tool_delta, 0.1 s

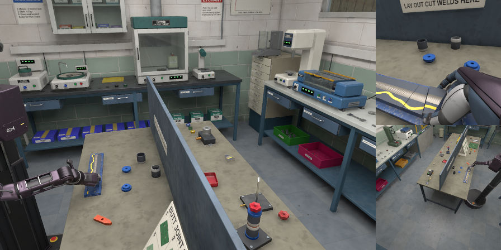R -487 775 1088, -22 74 63, 96 7 26, 32, tips 12 9 105, 12 70 106, 5 38 53, -8 36 47, -18 35 42. Base. Camera 812, 0 40 92, 100 1 0

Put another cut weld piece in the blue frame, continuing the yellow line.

R499500503500500500485t502521497i502480497m500500500r500500500l500500500 B500500500
